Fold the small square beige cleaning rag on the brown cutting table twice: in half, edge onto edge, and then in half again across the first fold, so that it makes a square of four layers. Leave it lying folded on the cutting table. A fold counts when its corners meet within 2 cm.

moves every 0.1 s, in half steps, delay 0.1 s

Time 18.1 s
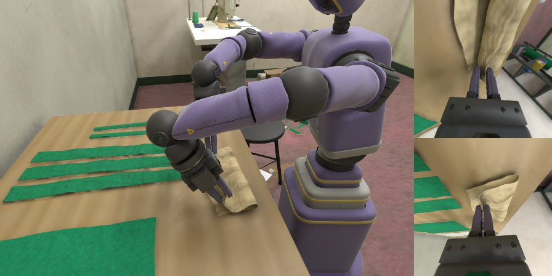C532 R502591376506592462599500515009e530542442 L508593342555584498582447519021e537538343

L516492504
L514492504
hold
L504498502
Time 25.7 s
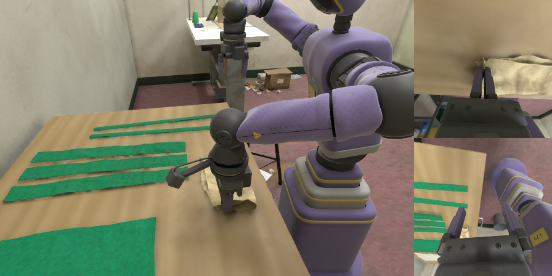C532 R520569449500600500593500538068e550522497 L508599341499600504484496599004e561536325

hold
L504504502500500500500
hold
L504502502
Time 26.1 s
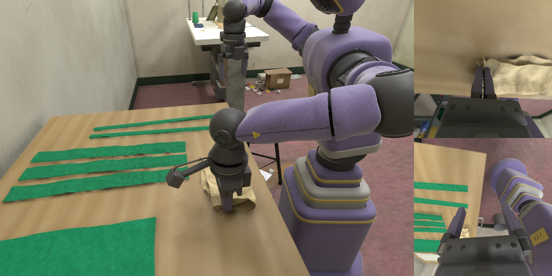C532 R520569449500600500593500538068e550522497 L508599341499600504484496599002e561535325

L502488503
L501472506
L503460512
L502458515
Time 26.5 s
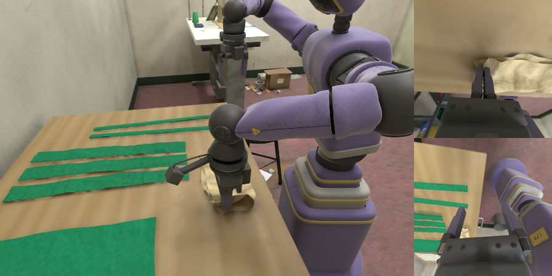C532 R520569449500600500593500538068e550522497 L508595342500600504484496599002e561534325

L502474511
hold
L503498501
hold
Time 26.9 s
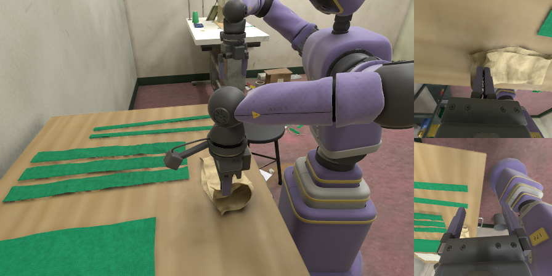C532 R520569449500600500593500538068e550522497 L508591343500600504484496599002e561533326

hold
hold
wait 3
L514506496
L524514490
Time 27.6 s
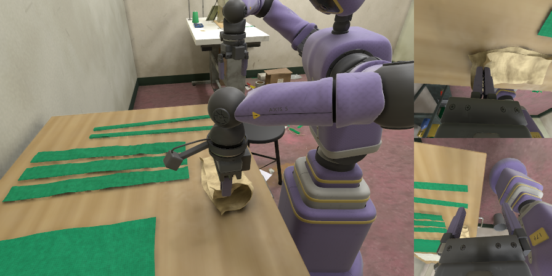C532 R520569449500600500593500538068e550522497 L509592343500600504484496599002e562533325

L522520489
L514522492
L507518496
L503512498500500500510
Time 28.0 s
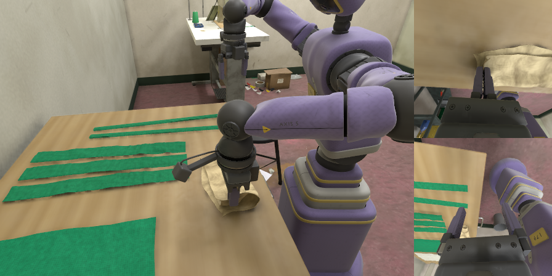C532 R520569449500600500593500538068e550522497 L511597341500600504484496599002e565536323

L504504495
L505500492500500500525
L506498487
L506496483498500501516
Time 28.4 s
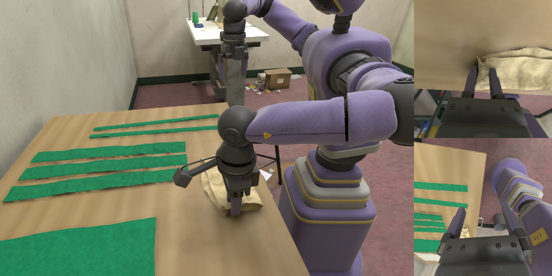C532 R520569449500600500593500538068e550522497 L512597338500600504484496599033e565537323

L507496484
L506496490500500500500
L501488497
L498480504
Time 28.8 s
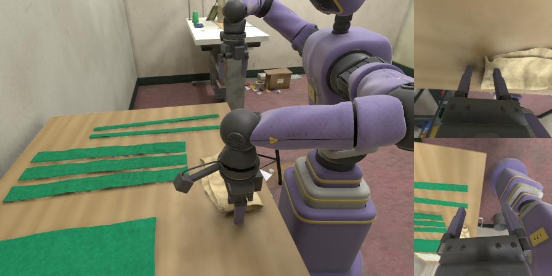C532 R520569449500600500593500538068e550522497 L512596336500600504484496599039e567538322

L490480511
L484484512
L489490509
hold
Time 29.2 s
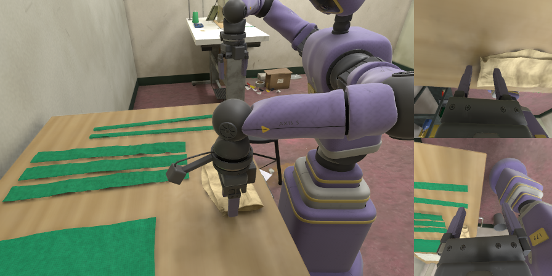C532 R520569449500600500593500538068e550522497 L509593338500600504484496599039e563535324

L504496502
R503500501500498500500
hold
hold
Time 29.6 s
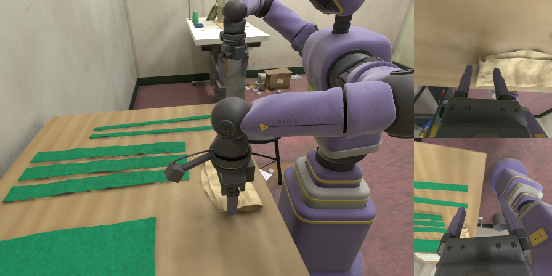C532 R520569449500600500592500539068e550522497 L509593338500600504484496599039e564535324

L505512501501500502500
L507524500
L507526500
L505520501
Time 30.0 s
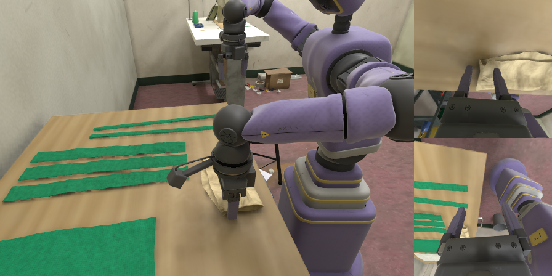C532 R520569449500600500592500539068e550522497 L509597338499600505484495599039e564536324

L504514502
L503508501
hold
hold
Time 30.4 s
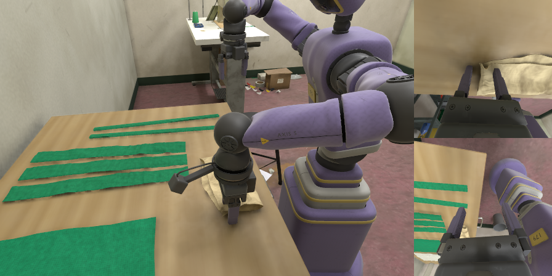C532 R520569449500600500592500539068e550522497 L509599338499600505484495599038e563537324

L503504501502500499496
hold
L502504503500500500489
L501504506
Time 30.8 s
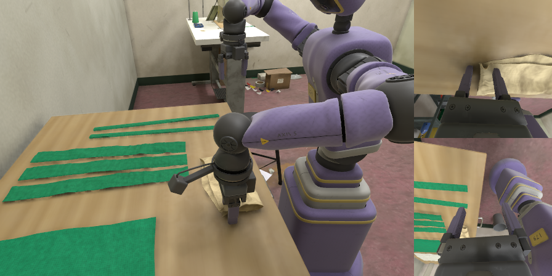C532 R520569449500600500592500539068e550522497 L509599338499600505484495599027e563537324

L502504508500500500493
L503504510
R503498501 L503504510499500498490
L502504511499500498490e490502503
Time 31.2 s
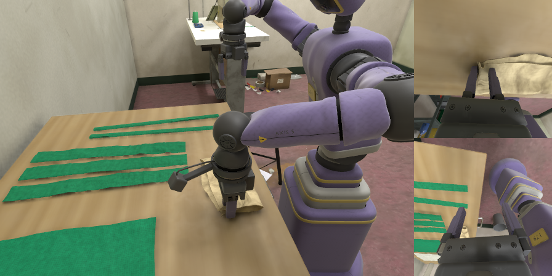C532 R520569449500600500592500539068e550522497 L509599340499600505484495599013e562536324

L502504511500500500495
L503504510
L502504508500500500495
L502504508
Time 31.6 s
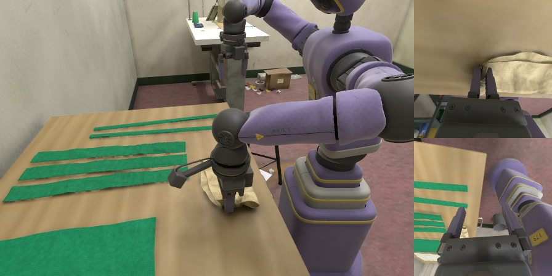C532 R520569449500600500592500539068e550522497 L509599342499600505484495599003e562537324

hold
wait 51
L504498502
L505484504
L502470508
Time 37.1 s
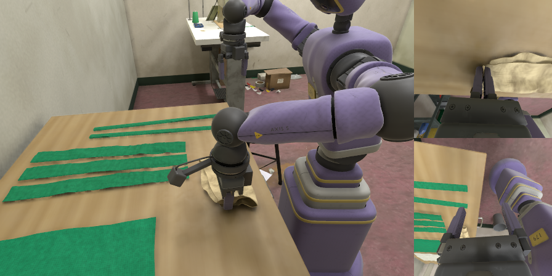C532 R520569449500600500592500539068e550522497 L509598342499600505484495599003e562536324

L502462511
L502468511
L504484507
hold
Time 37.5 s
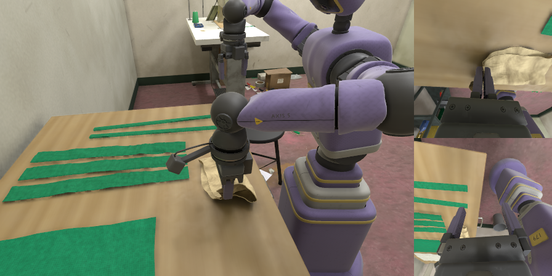C532 R520569449500600500592500539068e550522497 L509592344499600505484495599003e562534325

hold
hold
L498478513493496500500
L491458524488492500500
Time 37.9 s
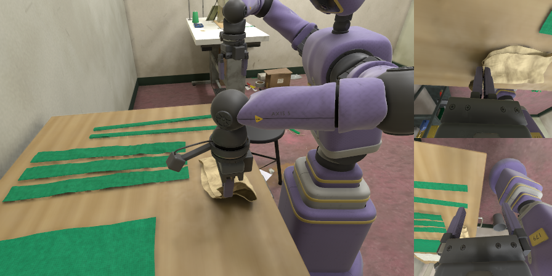C532 R520569449500600500592500539068e550522497 L508590345499600503483497598003e562533326

L490456534486490499500
L491464540484488500500
L492474545480486502500
L490484550477484504500
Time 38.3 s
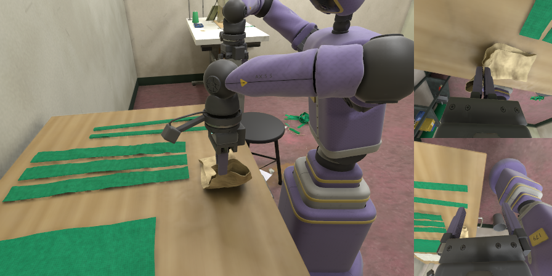C532 R520569449500600500592500539068e550522497 L506583353499600490474509596003e556524333

L489494553474484504500
L489502553472484500500e442488560
L492506553470486501500e440506559
L494512552470486501500e440518559
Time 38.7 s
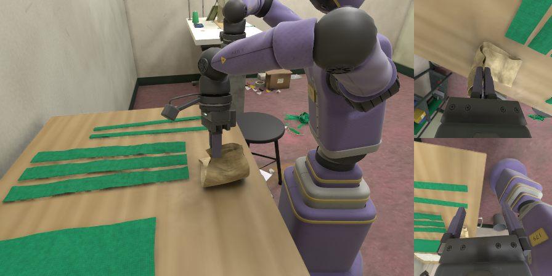C532 R520569449500600500592500539068e550522497 L503583365500595469463529588003e545520345

L496518549475488501500e441538549
L496526544481492500500e445570528
L496532533491496501500e455580515
L494536522498498501500e473570505
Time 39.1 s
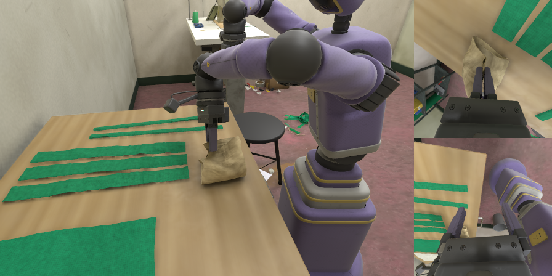C532 R520569449500600500592500539068e550522497 L501588374503589455457542580003e534532352

L496532514e481554504
L501526506e487536505
L503514501e497520502
hold
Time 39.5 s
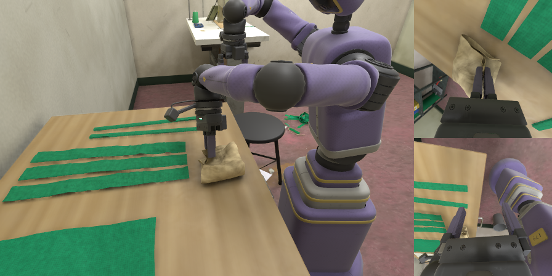C532 R520569449500600500592500539068e550522497 L501594376503589455457541580003e531540352

hold
L503500501
hold
L498500504503500501500
L496500505504500502506
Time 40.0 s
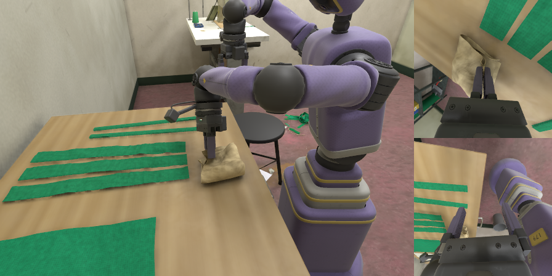C532 R520569449500600500592500539068e550522497 L500594377502590456457540581003e531540352

L498498501504500502500
L502496496503500501514
Re496502498 L505494492e503488501
L508494490500500500505e504482500
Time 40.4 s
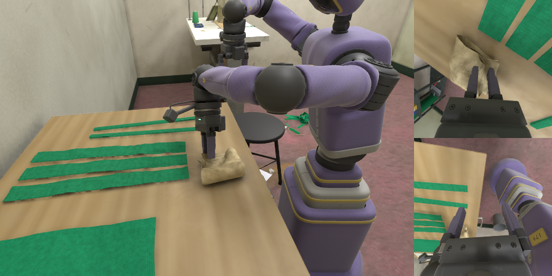C532 R520569449500600500592500539068e550522497 L500594376502591458457539581017e532539351

Le503488501
L505496497
L500496504501500502500
L497496511507502503500e498492508
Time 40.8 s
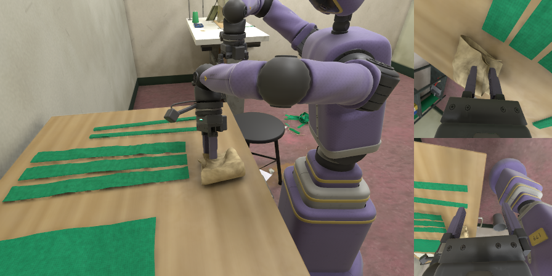C532 R520569449500600500592500539068e550522497 L500593375501591458456538581022e532537351

L493492520513502506500
L491486524516502507503
L492482521518504508500
L494476517521504508508
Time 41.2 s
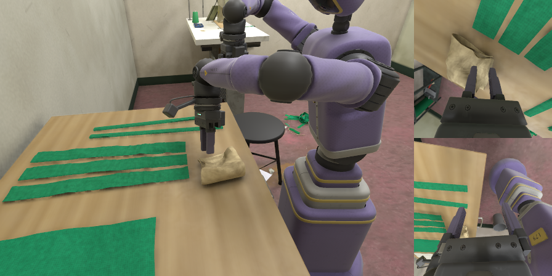C532 R520569449500600500592500539068e550522497 L498591380496595469457527586025e533535351

L498458513525504504500
L500448507527504498500
L500462504520502498500
hold
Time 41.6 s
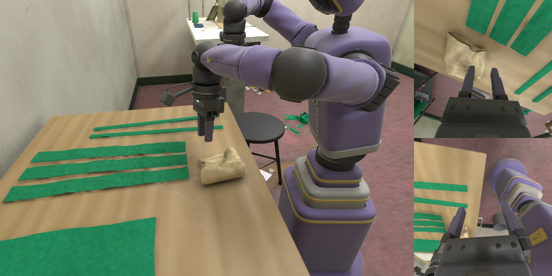C532 R520569449500600500592500539068e550522497 L497582382495599486459511590030e537532346

L503498501500500500500
L503500501
hold
hold
L502500499
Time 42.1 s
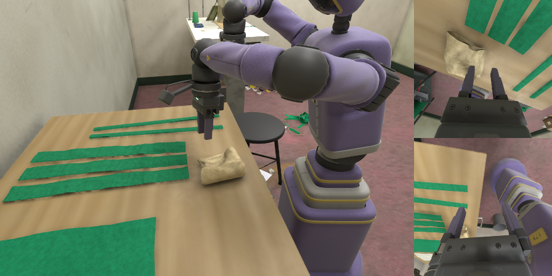C532 R520569449500600500592500539068e550522497 L497582382495599486459511590030e537532346

hold
L503500498
hold
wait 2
L507498489501536497503
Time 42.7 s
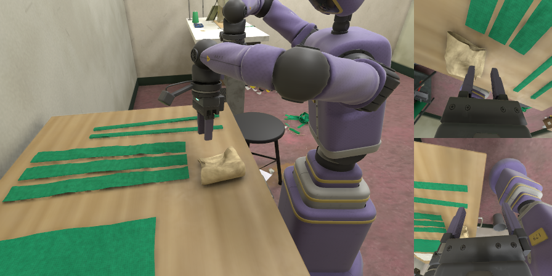C532 R520569449500600500592500539068e550522497 L497582382495599486459511590030e537532346

L514498476501572495500e520498474
L518500471502580492500e522502471
L518500471502578492500e521504473
L515500475502576492500e521504476
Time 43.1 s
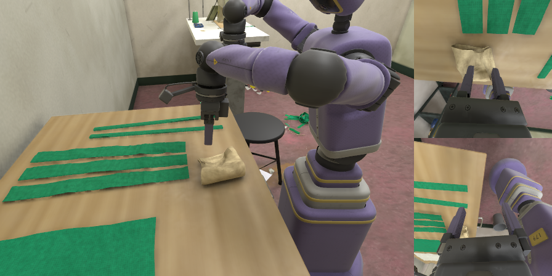C532 R520569449500600500592500539068e550522497 L500582376493599491514510599033e542532339

L515500477500572493504e519498482
L515500477501566495500e515498486
L515500477501562495500e514506485
L514502480501560495500e511510487
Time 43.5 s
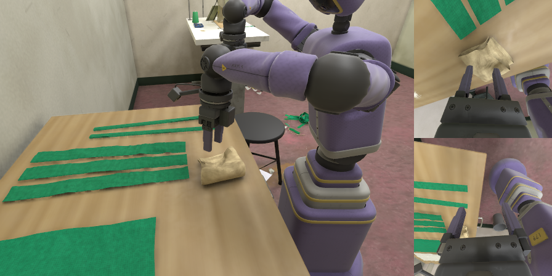C532 R520569449500600500592500539068e550522497 L503583370495600496566506575037e547533335

L513502483501556495503e507514489
L511502484501550495500
L510502485500544496500
L509502488501540497500
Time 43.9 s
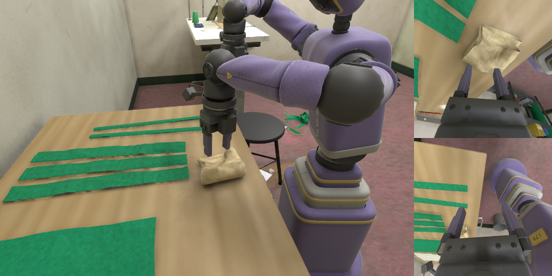C532 R520569449500600500592500539068e550522497 L505583367497600499587503550040e550535332

L510502489501536497503
L508504490501530497500
L507504491501526497500e503492501
L506504494499520498500e499494503
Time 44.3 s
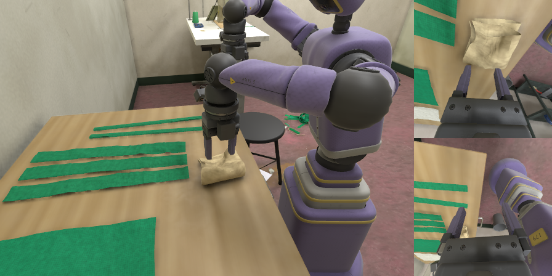C532 R520569449500600500592500539068e550522497 L506585365499600500596501527043e552535330

L505504497499516498503
L503506498500510500500
L503508498500504500500
L504516500500502500500
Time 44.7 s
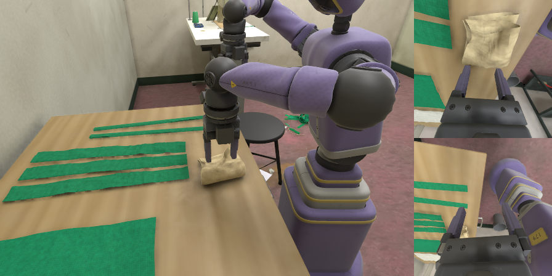C532 R520569449500600500592500539068e550522497 L507586364500600500598500519046e552536330

L503522501
L501524502
L503522501
L504516502e492494507
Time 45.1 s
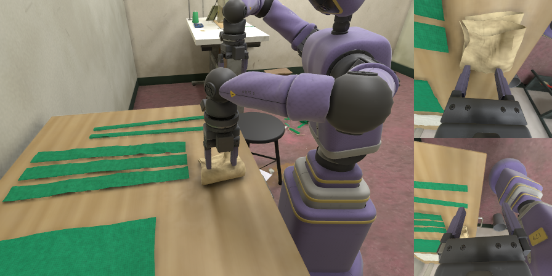C532 R520569449500600500592500539068e550522497 L507592364500600500598500519046e551537330

L502512503
L500510504
L501510506
L501508506
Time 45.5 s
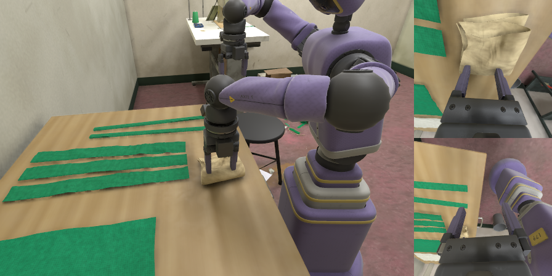C532 R520569449500600500592500539068e550522497 L506594364500600500598500519046e551537331

L501508506
L502508503
L502508503
L501510502e492494507
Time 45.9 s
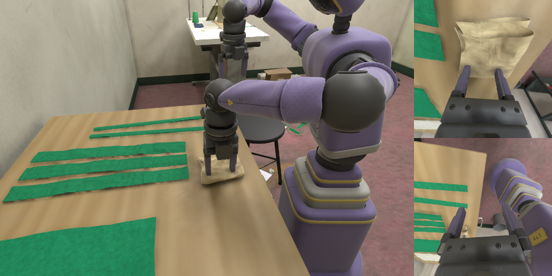C532 R520569449500600500592500539068e550522497 L506597365500600500598500519046e550537331

L503510501e490490511
hold
hold
L503500501
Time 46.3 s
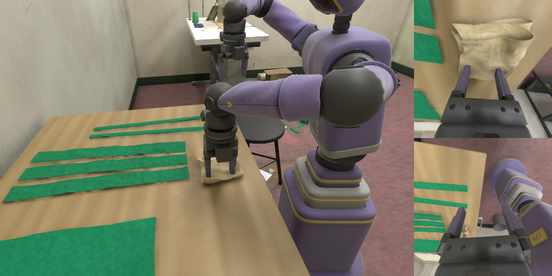C532 R520569449500600500592500539068e550522497 L506598365500600500598500519045e549536332

hold
L503498501
L503492501
L503482501
L503474501
L502470503
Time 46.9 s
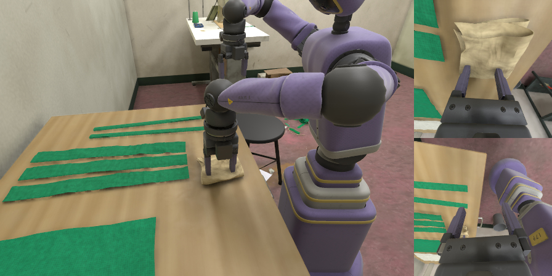C532 R520569449500600500592500539068e550522497 L506594365500600500598500519046e550535332

L500468507
L498466513
L499466517
L500478512
